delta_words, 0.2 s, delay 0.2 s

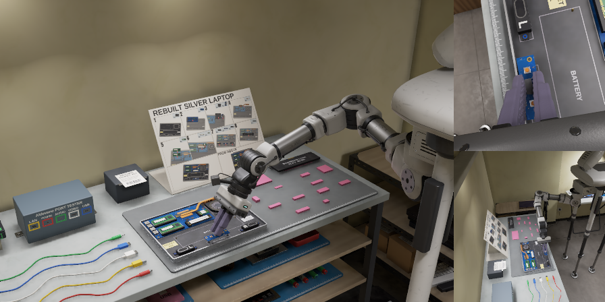R -32 907 1323, -48 82 -31, -54 0 84, 10. Base. Camera 962, 0 44 90, 100 0 0

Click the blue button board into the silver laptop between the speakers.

R right 6 down 11 away 7 close 10 B500500500
